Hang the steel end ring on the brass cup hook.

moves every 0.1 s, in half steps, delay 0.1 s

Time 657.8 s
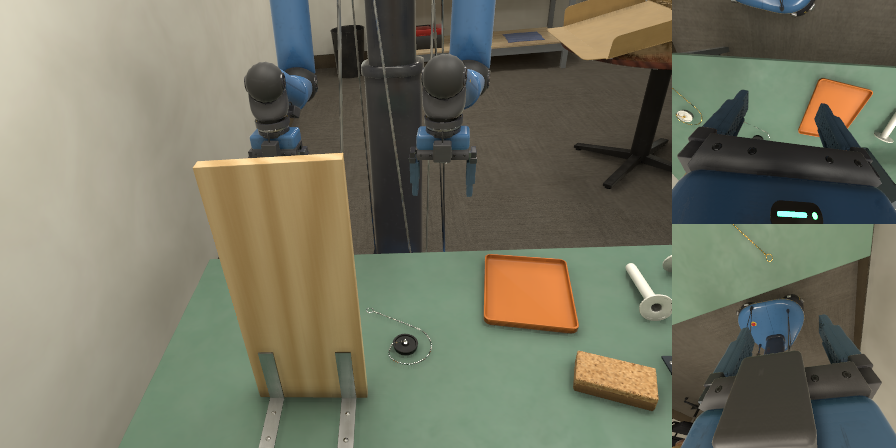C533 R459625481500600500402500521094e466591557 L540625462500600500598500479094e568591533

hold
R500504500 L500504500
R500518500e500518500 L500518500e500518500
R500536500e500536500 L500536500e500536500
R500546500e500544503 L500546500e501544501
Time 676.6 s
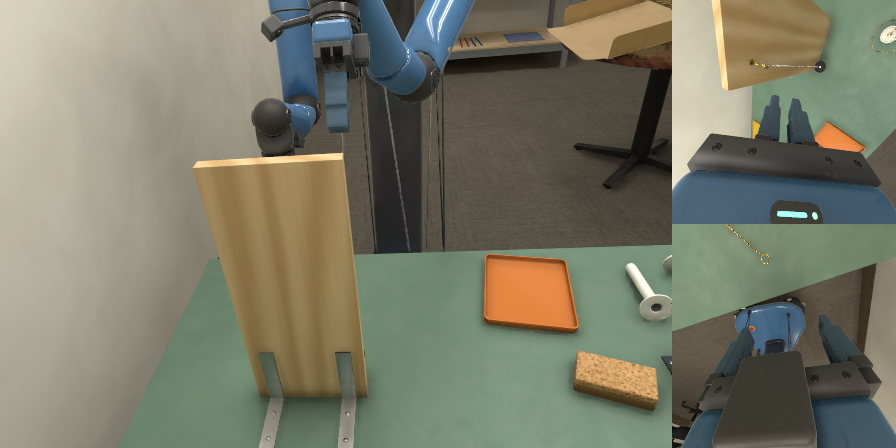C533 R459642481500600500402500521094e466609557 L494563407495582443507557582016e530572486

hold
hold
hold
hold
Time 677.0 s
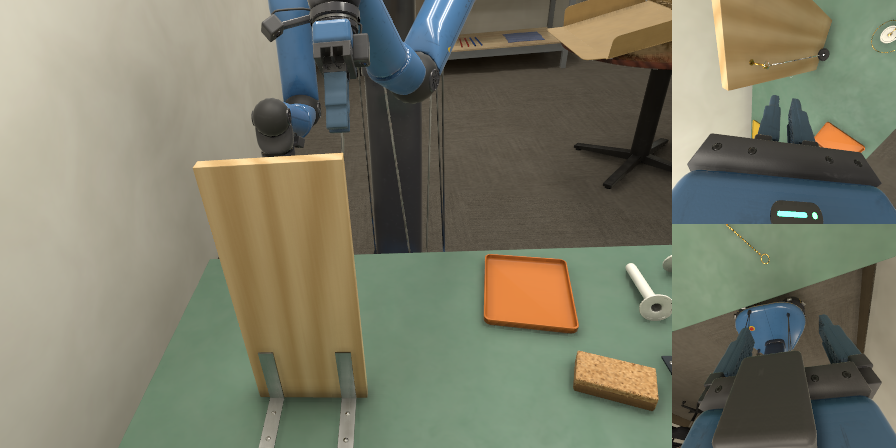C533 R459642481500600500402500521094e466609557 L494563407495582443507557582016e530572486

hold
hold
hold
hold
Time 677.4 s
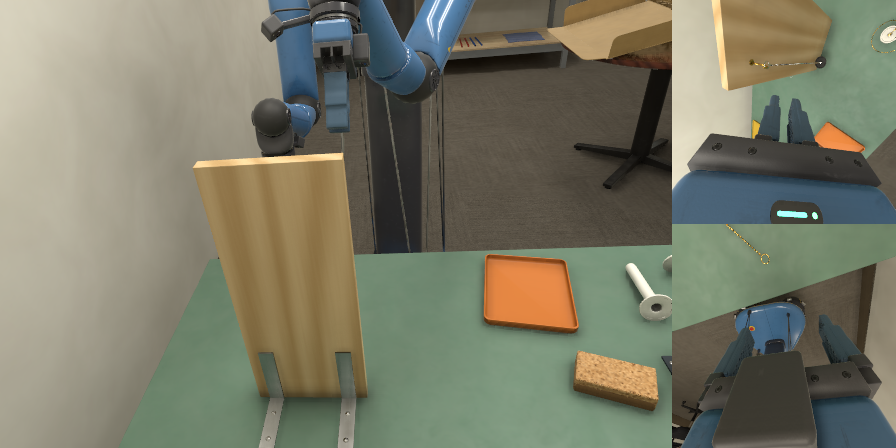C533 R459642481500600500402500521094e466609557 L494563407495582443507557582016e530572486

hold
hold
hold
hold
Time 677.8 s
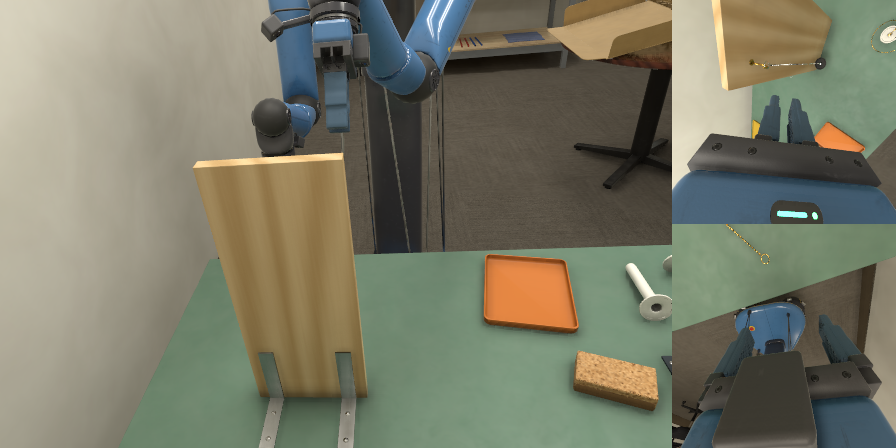C533 R459642481500600500402500521094e466609557 L494563407495582443507557582016e530572486

hold
hold
hold
hold
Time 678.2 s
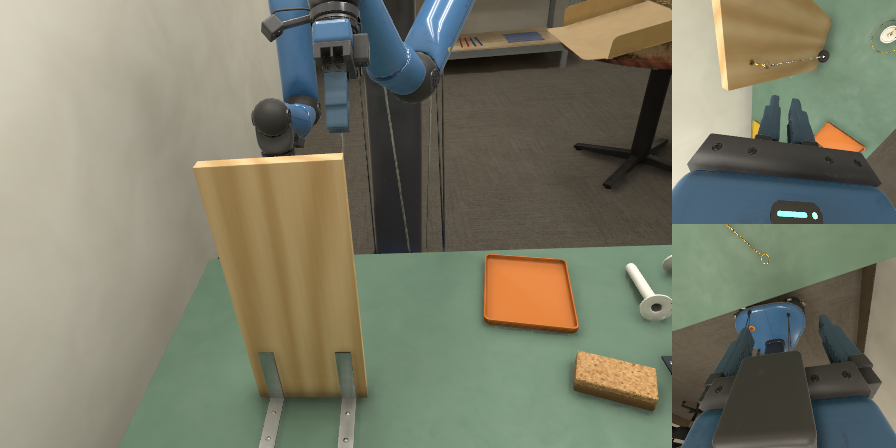C533 R459642481500600500402500521094e466609557 L494563407495582443507557582016e530572486

hold
hold
hold
hold
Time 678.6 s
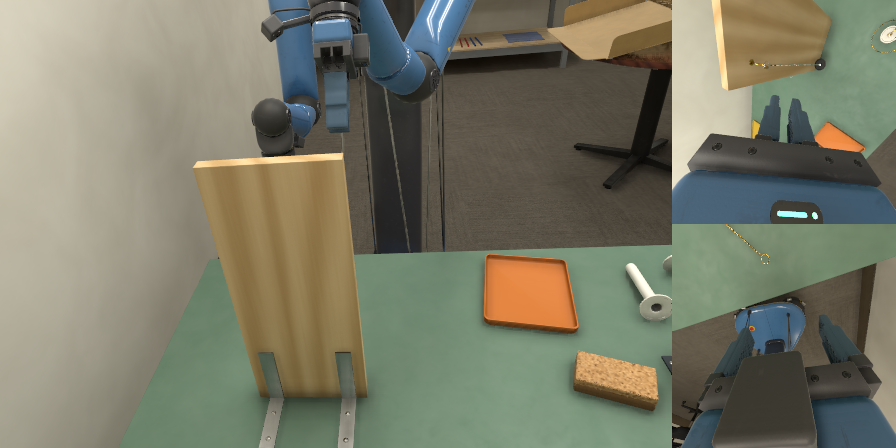C533 R459642481500600500402500521094e466609557 L494563407495582443507557582016e530572486

hold
hold
hold
hold
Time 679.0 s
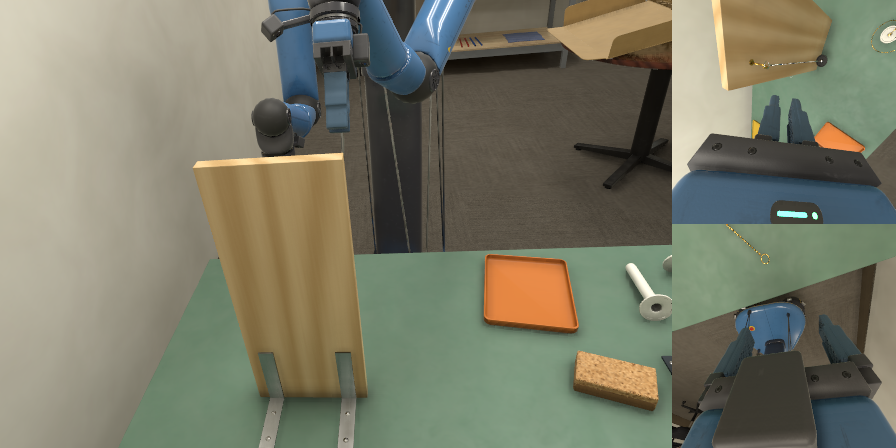C533 R459642481500600500402500521094e466609557 L494563407495582443507557582016e530572486

hold
hold
hold
hold
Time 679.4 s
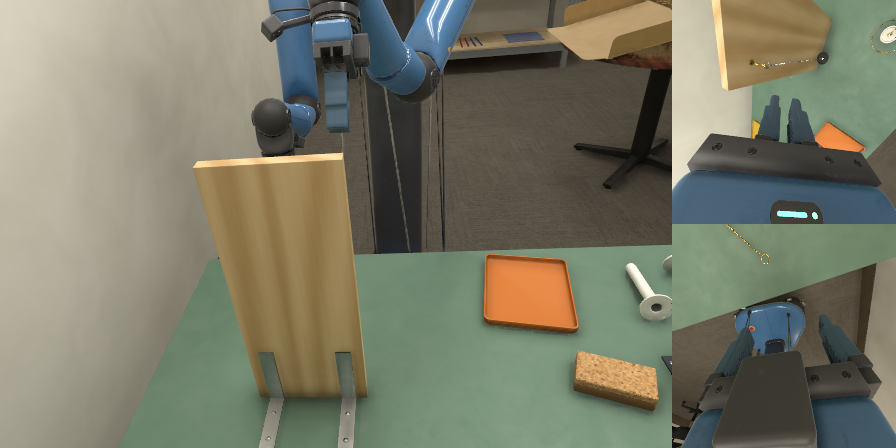C533 R459642481500600500402500521094e466609557 L494563407495582443507557582016e530572486

hold
hold
hold
hold
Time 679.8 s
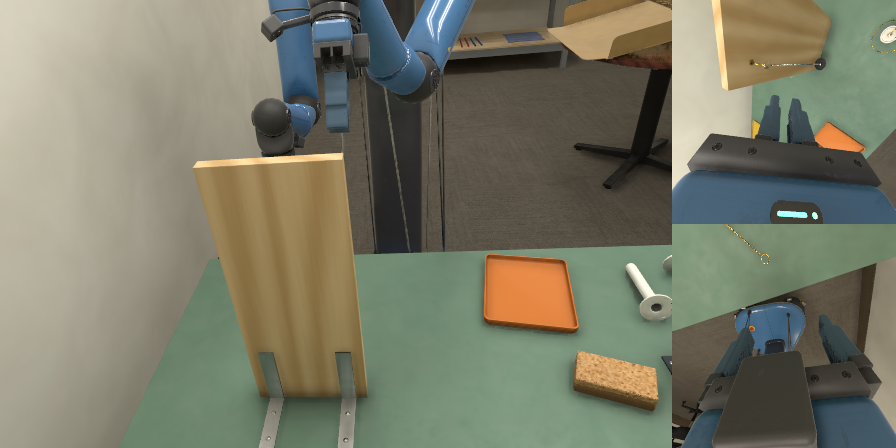C533 R459642481500600500402500521094e466609557 L494563407495582443507557582016e530572486

hold
hold
hold
hold
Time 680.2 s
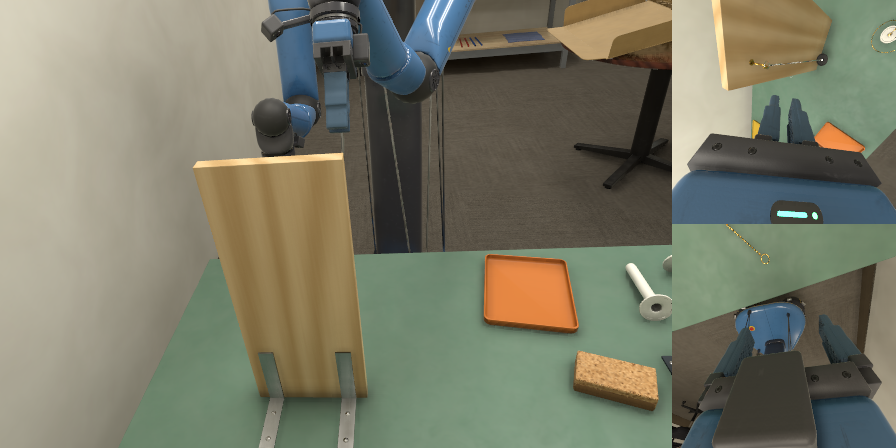C533 R459642481500600500402500521094e466609557 L494563407495582443507557582016e530572486

hold
hold
hold
hold
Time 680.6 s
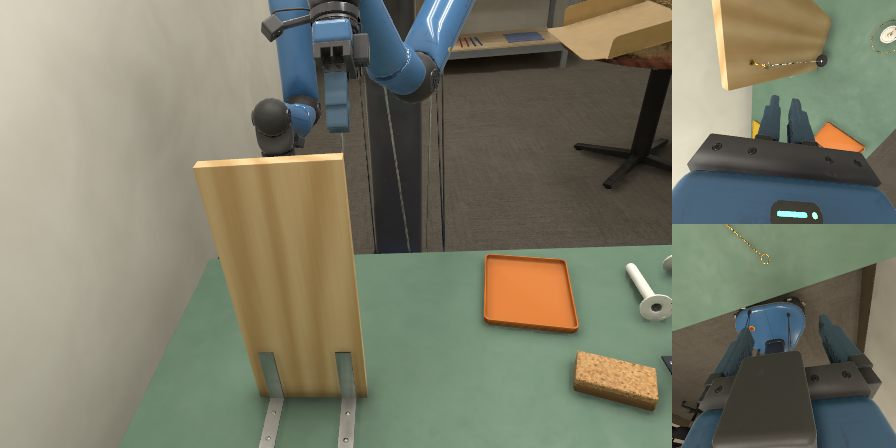C533 R459642481500600500402500521094e466609557 L494563407495582443507557582016e530572486

hold
hold
hold
hold
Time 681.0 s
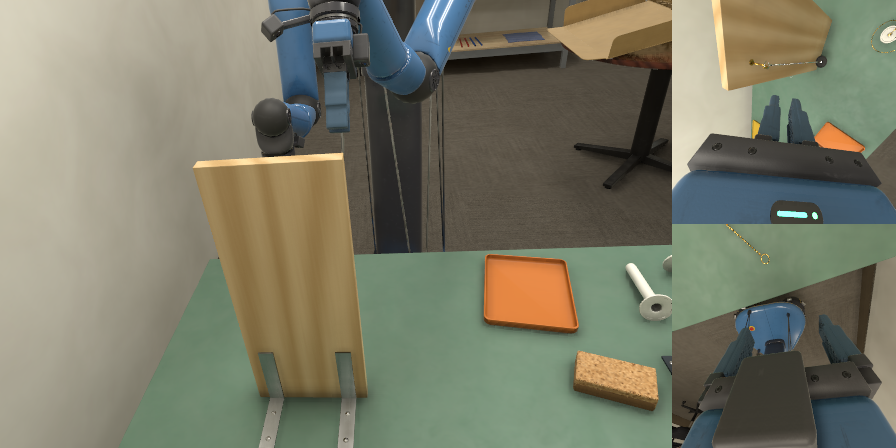C533 R459642481500600500402500521094e466609557 L494563407495582443507557582016e530572486

hold
hold
hold
hold
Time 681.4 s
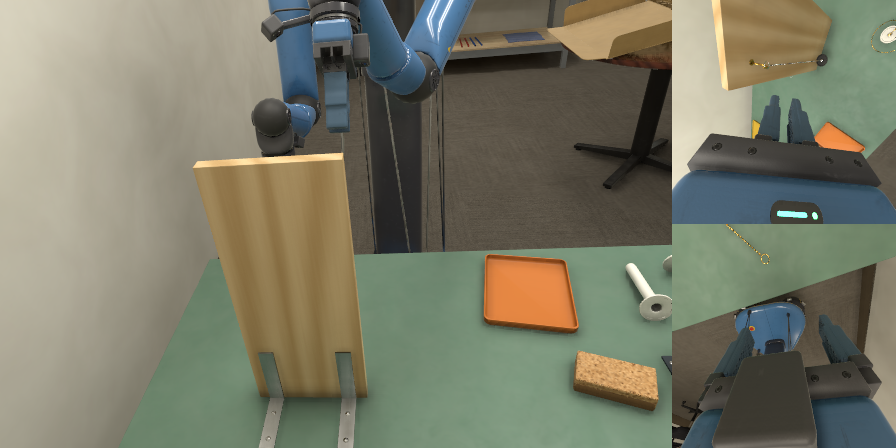C533 R459642481500600500402500521094e466609557 L494563407495582443507557582016e530572486

hold
hold
hold
hold
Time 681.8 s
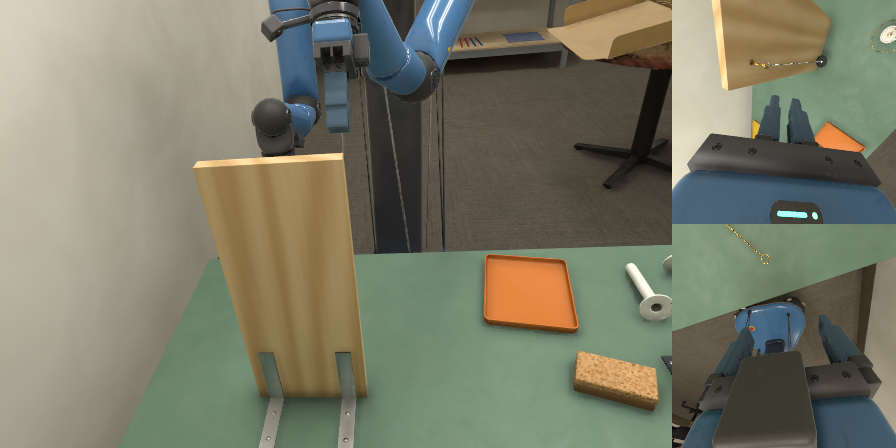C533 R459642481500600500402500521094e466609557 L494563407495582443507557582016e530572486

hold
hold
hold
hold
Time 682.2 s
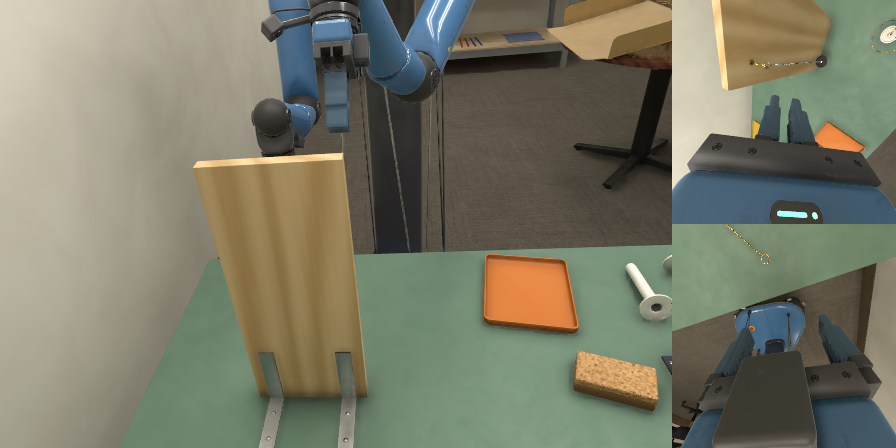C533 R459642481500600500402500521094e466609557 L494563407495582443507557582016e530572486

hold
hold
hold
hold
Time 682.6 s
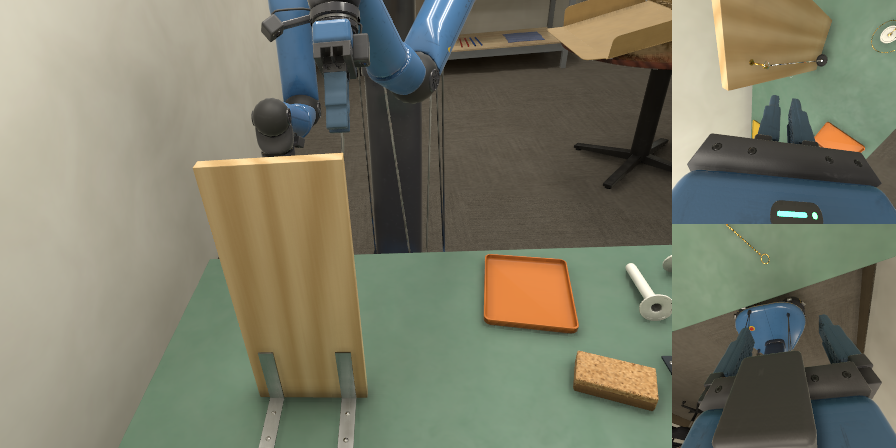C533 R459642481500600500402500521094e466609557 L494563407495582443507557582016e530572486

hold
hold
hold
hold
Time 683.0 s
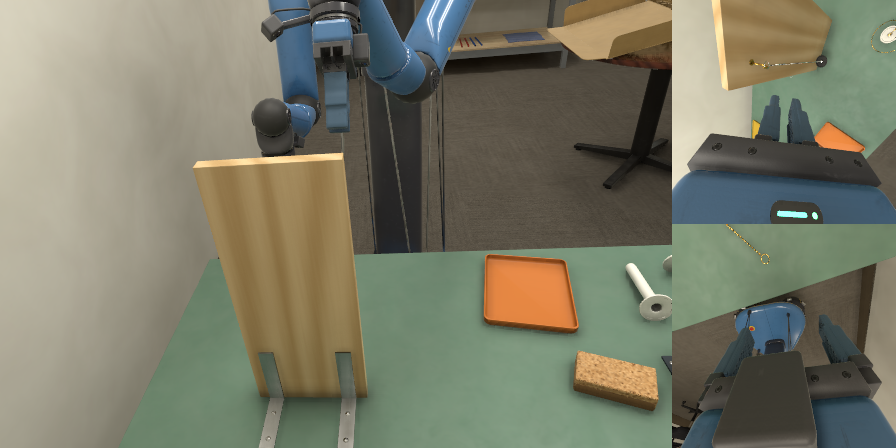C533 R459642481500600500402500521094e466609557 L494563407495582443507557582016e530572486

hold
hold
hold
hold
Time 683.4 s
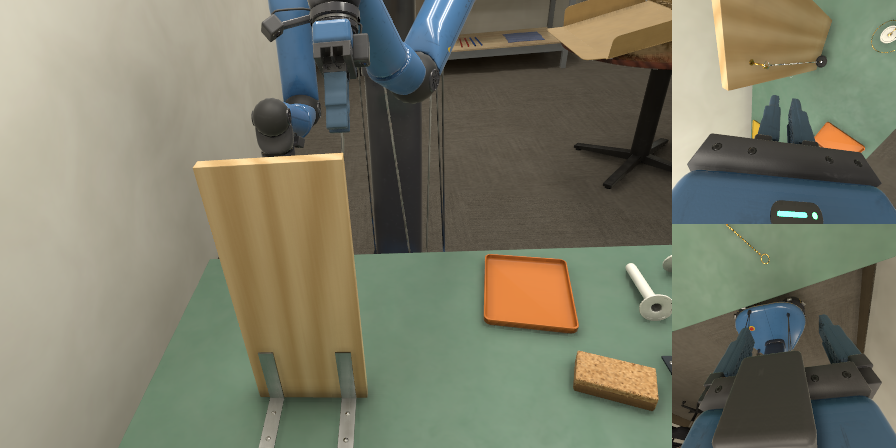C533 R459642481500600500402500521094e466609557 L494563407495582443507557582016e530572486

done
